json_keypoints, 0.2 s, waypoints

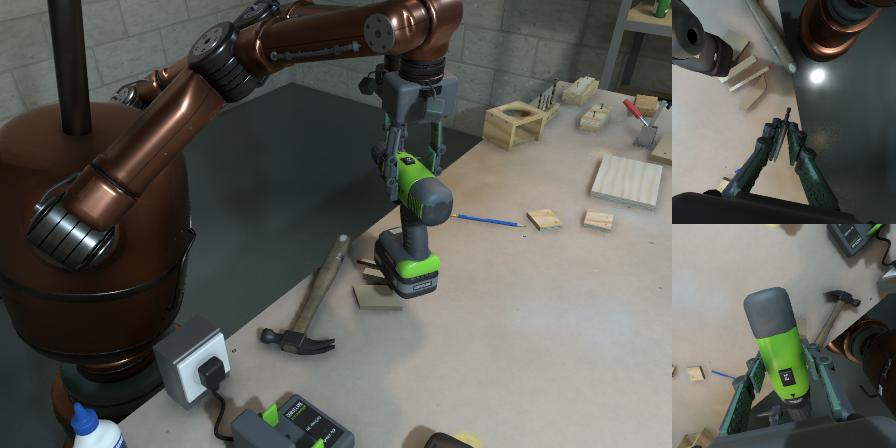R 667 -246 268, -2 4 -100, -96 -26 0, 56. L 682 -19 192, -4 -2 -100, -31 95 0, 15. Camera 484 -984 722, 6 81 -58, 100 -10 -2
{"right": {"points": [668.9, -251.4, 388.0, 703.5, -236.2, 267.9, 630.4, -256.2, 268.3]}, "left": {"points": [687.4, -16.8, 312.2, 676.7, -2.1, 192.3, 687.6, -35.5, 192.4]}}

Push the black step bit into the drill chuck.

{"right": {"points": [667.5, -251.1, 393.7, 697.9, -236.8, 273.8, 633.6, -254.4, 274.0]}, "left": {"points": [638.5, -16.8, 378.4, 628.1, -15.4, 258.5, 646.1, -24.3, 258.5]}}
